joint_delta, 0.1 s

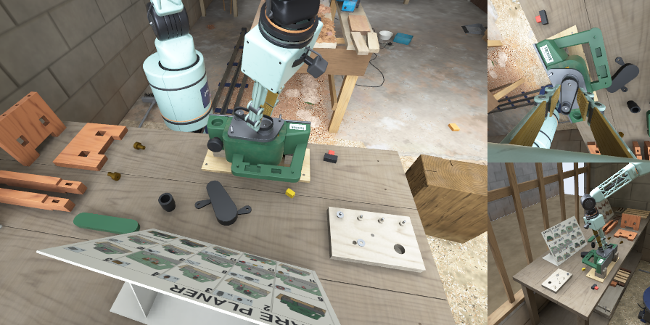R joints 51 34 88 1 76 156, 487 -552 204, -18 26 -95, -48 -87 -14, 44. Torso joints 18. Camera 535 -1018 582, -13 62 -77, 99 16 -4

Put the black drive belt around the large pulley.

R495500501493498509490
